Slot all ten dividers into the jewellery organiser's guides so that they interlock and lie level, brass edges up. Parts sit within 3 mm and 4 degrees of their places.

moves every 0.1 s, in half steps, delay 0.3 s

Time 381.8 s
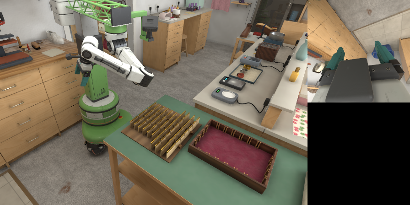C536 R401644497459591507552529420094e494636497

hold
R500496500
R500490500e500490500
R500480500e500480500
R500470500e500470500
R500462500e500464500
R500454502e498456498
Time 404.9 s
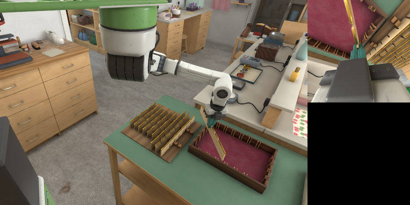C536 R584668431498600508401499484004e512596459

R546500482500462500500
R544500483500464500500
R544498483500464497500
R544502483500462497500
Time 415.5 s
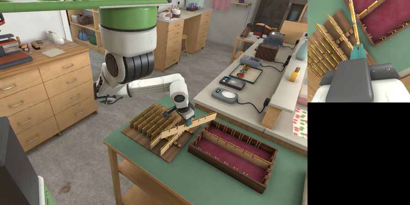C536 R558666430535593514538500407004e456622437

R550498464500538500500
R550500464500538500500
R550498464500536500500
R550498464502536499500
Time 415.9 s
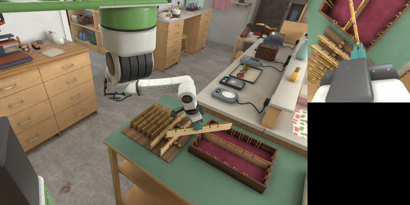C536 R568666424538593505515500401004e467621443

R549498465502538499500
R549500465499538498500
R549500465499538498500
R549500465500536500500
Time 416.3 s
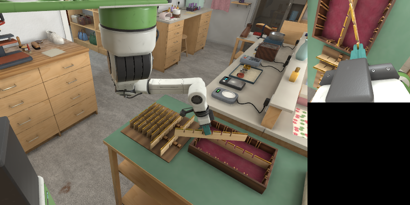C536 R580666415537593494484500401004e480619447

R549506465500536500500
R546514464500536500500
R539522469500532497500
R532526477502526499500
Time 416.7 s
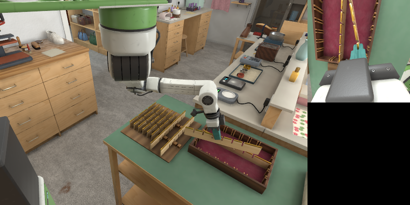C536 R590667408534593483458499409004e494616450

R521524485500516500500
R511518492500508500500
R505510496499504498500
hold
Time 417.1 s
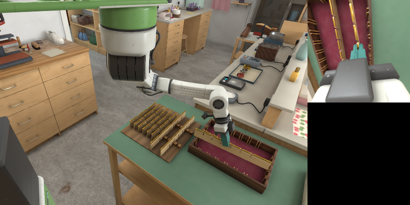C536 R597672403531593478442500419004e503616449

hold
hold
R497510500498500497500
R497520500495500494500
